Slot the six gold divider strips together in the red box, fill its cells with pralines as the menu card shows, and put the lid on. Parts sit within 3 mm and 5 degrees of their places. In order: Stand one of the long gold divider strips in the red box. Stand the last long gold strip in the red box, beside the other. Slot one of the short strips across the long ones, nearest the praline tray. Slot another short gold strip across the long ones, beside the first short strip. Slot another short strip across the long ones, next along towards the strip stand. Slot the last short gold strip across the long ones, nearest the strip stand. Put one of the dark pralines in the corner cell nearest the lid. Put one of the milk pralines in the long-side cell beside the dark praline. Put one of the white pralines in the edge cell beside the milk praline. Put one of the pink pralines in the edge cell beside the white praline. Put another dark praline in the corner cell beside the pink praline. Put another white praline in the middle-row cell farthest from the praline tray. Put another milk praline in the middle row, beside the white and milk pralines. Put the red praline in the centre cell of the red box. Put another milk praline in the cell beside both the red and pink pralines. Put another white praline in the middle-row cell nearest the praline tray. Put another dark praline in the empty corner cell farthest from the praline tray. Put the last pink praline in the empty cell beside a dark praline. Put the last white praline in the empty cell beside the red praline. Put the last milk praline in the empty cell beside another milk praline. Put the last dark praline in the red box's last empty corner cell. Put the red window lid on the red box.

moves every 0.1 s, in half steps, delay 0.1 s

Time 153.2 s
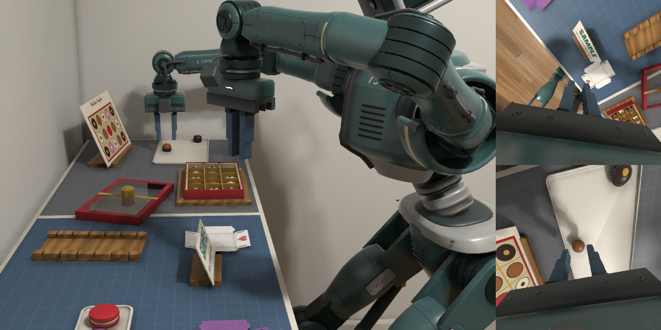C517 R443608652500600500600500509032e517550660 L496570481500600500428500570016e549521428

R500524500
R500526500
R500520498
R500512498
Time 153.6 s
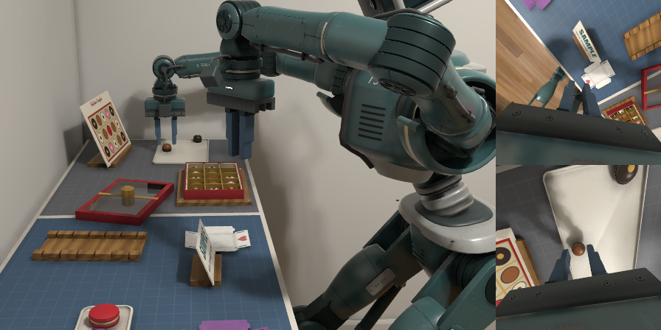C517 R443612652500600500600500509032e517551660 L496570482500600500428500570016e549521428

hold
hold
R500500500500500500497
R500500500500500500496
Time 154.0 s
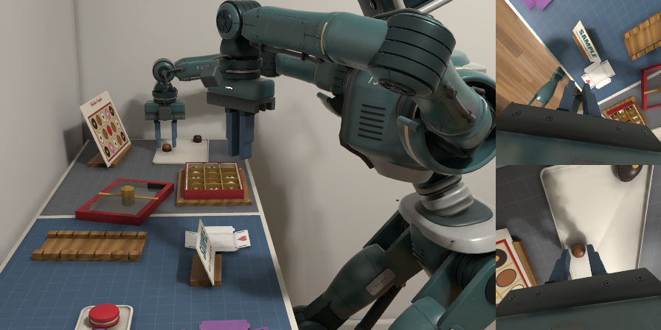C517 R443614652500600500600500509032e517551659 L496570481500600500428500570016e549521428

hold
R500498500500500500497
hold
R500500500
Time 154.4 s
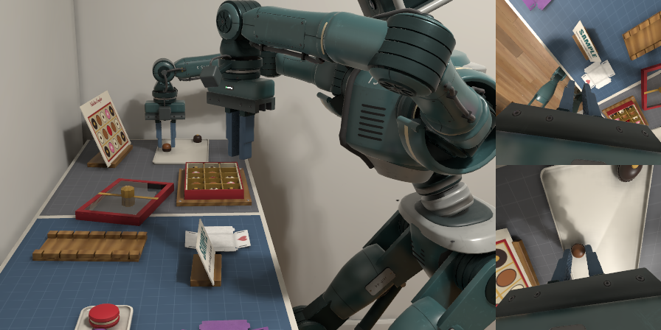C517 R443613652500600500600500509026e517551659 L496570481500600500428500570016e549521428

R500500500500500500497
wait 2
R507478491
R517458476
R534454453
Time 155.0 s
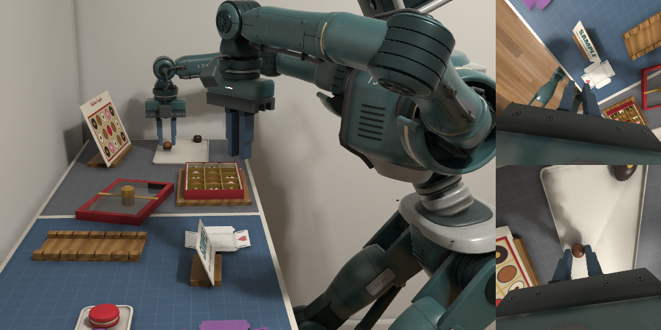C517 R444610650500600500600500509024e518551660 L496570482500600500428500570016e549521428

R550464433
R556474422
R558484418
R560492417500502500500
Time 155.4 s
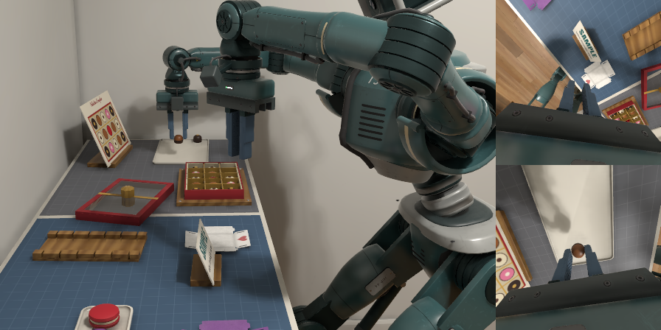C517 R455603636500600500600500509024e524550664 L496570481500600500428500570016e549521428

R562498417
R559500415498500500500
R561500415e500492498
R559500415
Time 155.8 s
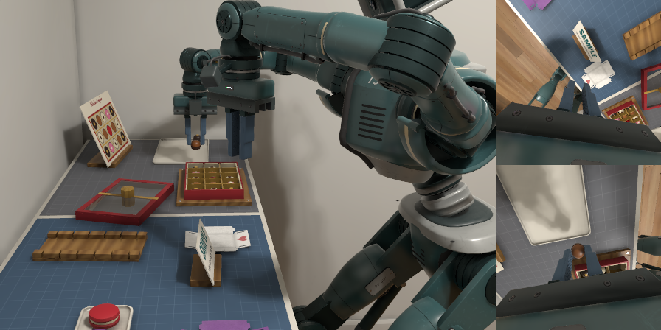C517 R469602618499600500600500509024e527551666 L496570481500600500428500570016e549521428

R559502415
R559504415
R560504417
R553510426
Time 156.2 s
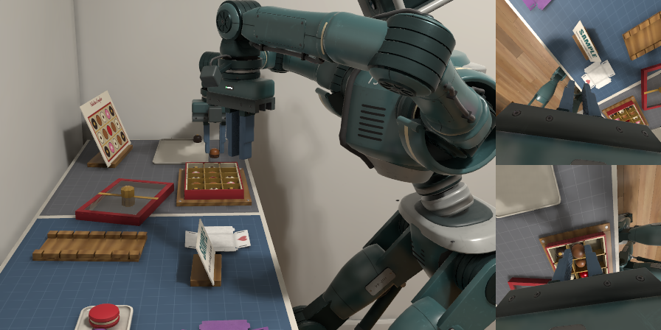C517 R482603600500600500600500509024e523549664 L496570481500600500428500570016e549521428

R542518440498500500500
R526530464
R509536489e491500491
R502524498e498498498
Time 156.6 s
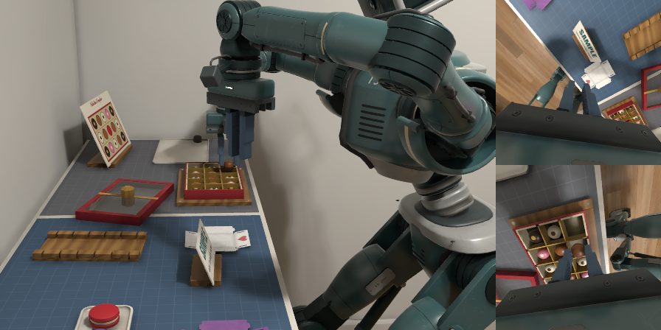C517 R490608589500600500600500509024e517548659 L496570481500600500428500570016e549521428

R498506500
hold
hold
R500500498
R499500496
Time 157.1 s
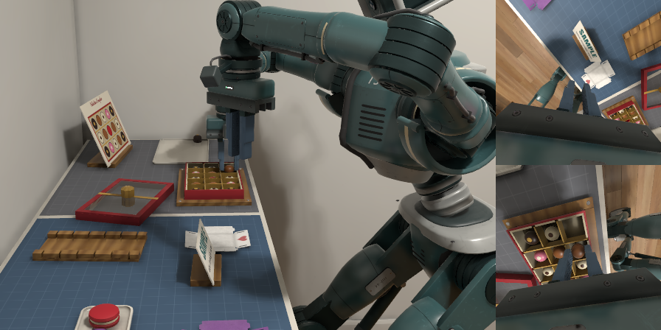C517 R490610589500600500600500509024e517548659 L496570481500600500428500570016e549521428

hold
hold
hold
R500500500500500500508
hold
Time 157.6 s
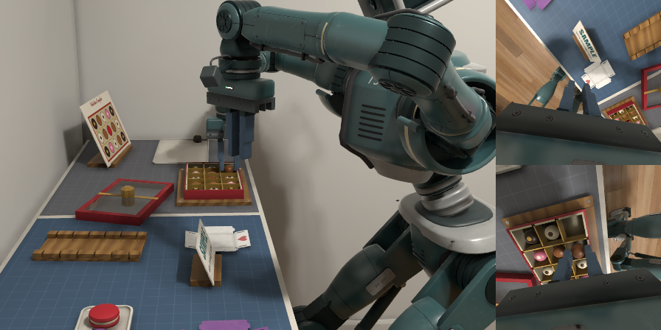C517 R490610589500600500600500509024e516548659 L496570481500600500428500570016e549521428

hold
hold
R495494511
R490480534502500500500
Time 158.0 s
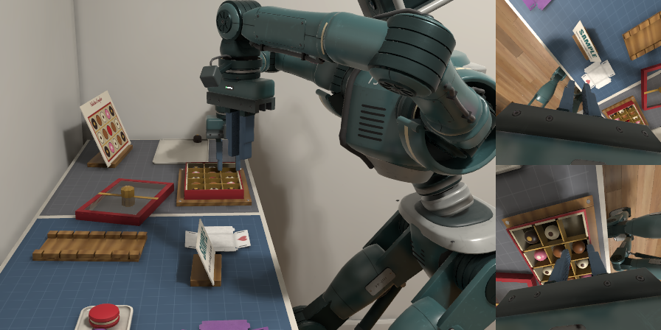C517 R490610589500600500600500509032e516548659 L496570481500600500428500570016e549521428

R484476561
R477486588504500499500
R471496603506500499500
R470498607
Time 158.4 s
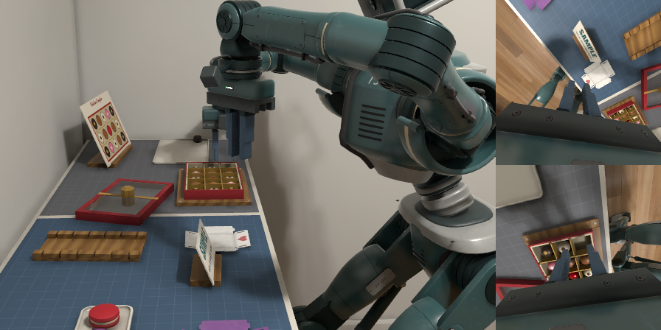C517 R487606601500600501600500509032e525550665 L496570481500600500428500570016e549521428

R470500609504500501500
R470500609506500501500
R470500607506500499500
R470500607506500499500
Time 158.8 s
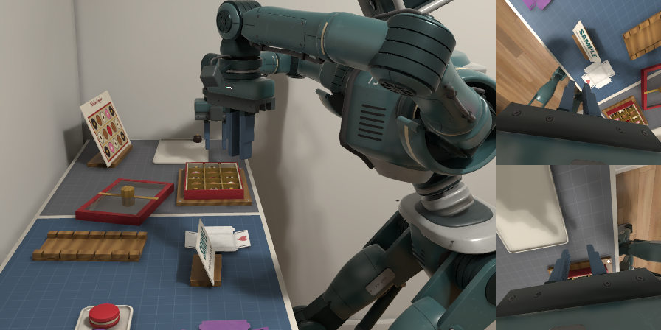C517 R479606624499600504600500509032e537554670 L496570482500600500428500570016e549521428

R470500607506500501500
R470500609506500501500
R470500605506500499500
R470502607506500499500
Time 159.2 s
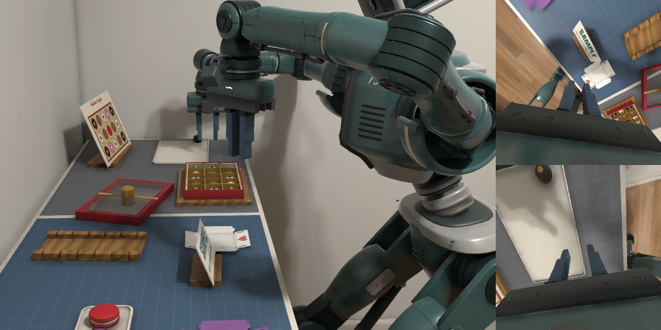C517 R472606648499600508600500509032e542555672 L496570481500600500428500570016e549521428

R471504601
R474506590504500501500
R476508574
R481512555
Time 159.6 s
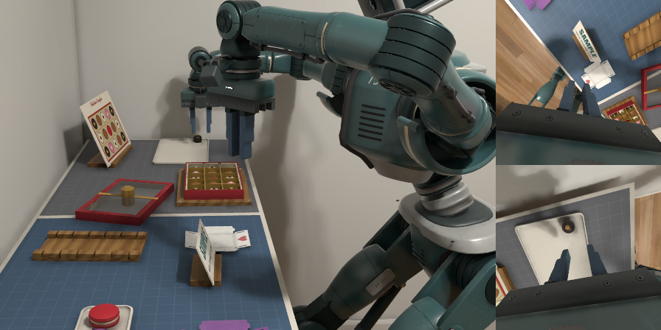C517 R465607670499599510600500509032e541555671 L496570482500600500428500570016e549521428

R488512534
R496506515502500500500
hold
hold
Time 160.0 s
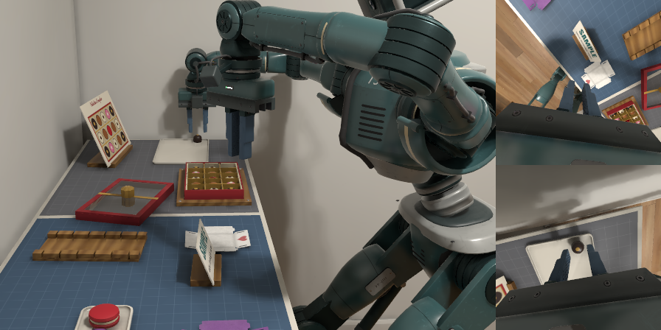C517 R463609679499599511600500509032e538555671 L496570482500600500428500570016e549521428

hold
hold
R498520500
R498536500500500500497
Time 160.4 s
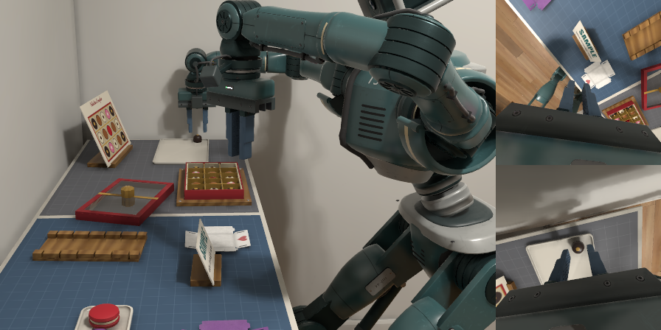C517 R462609679499599512600500509032e538555671 L496570481500600500428500570016e549521428

R498526500
R498506500500500502497
R500500500
R500500502500500500497
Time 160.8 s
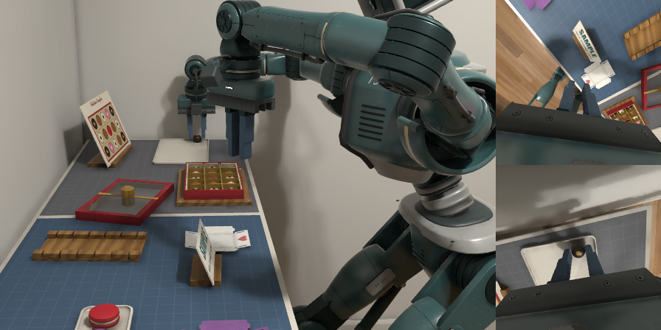C517 R462614679499599512600500509027e538555670 L496570481500600500428500570016e549521428

R500500500
hold
hold
hold
R504478487
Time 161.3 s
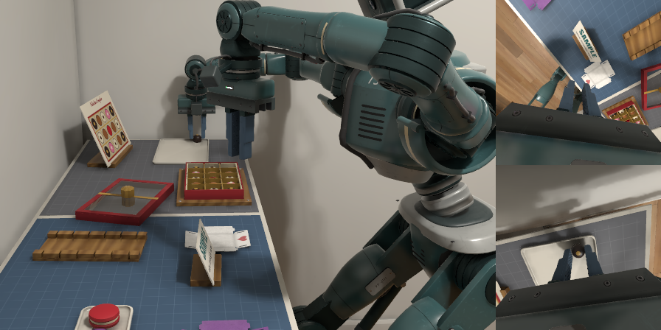C517 R462614679499599512600500509025e538555671 L496570481500600500428500570016e549521428

R510456468
R518452439
R527462416
R531474403
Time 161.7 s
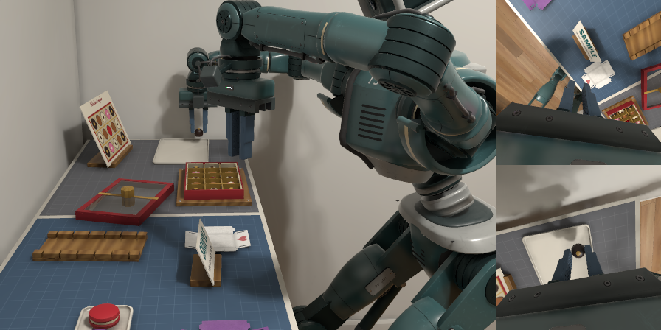C517 R465606671499599512600500509025e540555671 L496570481500600500428500570016e549521428

R531484397500500500500
R532494395
R532500395
R532502395
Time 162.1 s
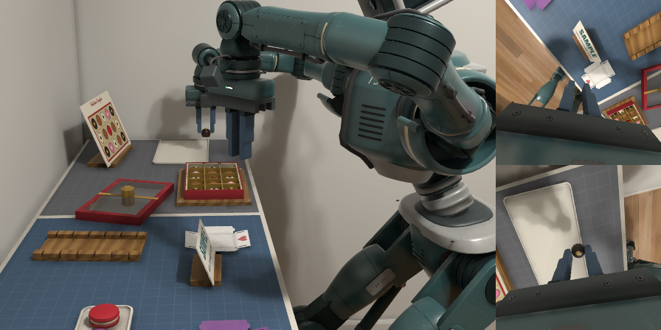C517 R472602650498599513600500509025e542555672 L496570481500600500428500570016e549521428

R532500395500500500500
R532500395
R532502395
R532504393498500500500e449486479 Le500500500
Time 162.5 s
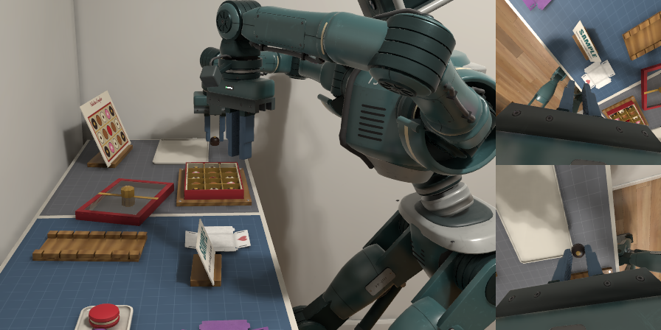C517 R480602627499599513600500509025e536554670 L496570481500600500428500570016e549521428

R530504395
R528508406
R526518422
R516530453
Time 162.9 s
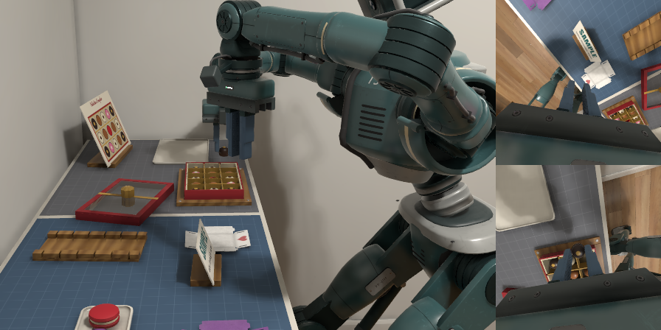C517 R487604605499599513600500509025e524551664 L496570481500600500428500570016e549521428

R504536483
R500524498
R500508500
hold
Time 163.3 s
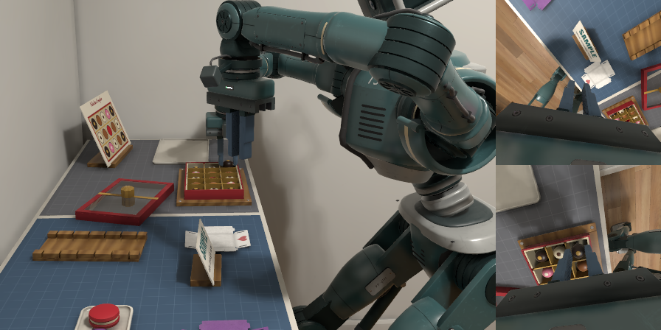C517 R489610599499599513600500509025e519552661 L496570482500600500428500570016e549521428

hold
R500498500
R500498498
hold
hold
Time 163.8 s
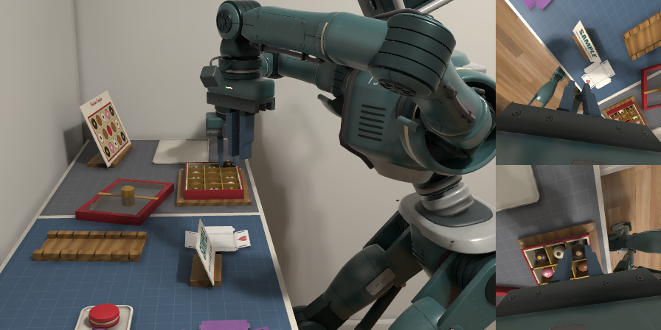C517 R489609599499599512600500509025e519552661 L496570481500600500428500570016e549521428

hold
R500500500500500500507
hold
hold
hold
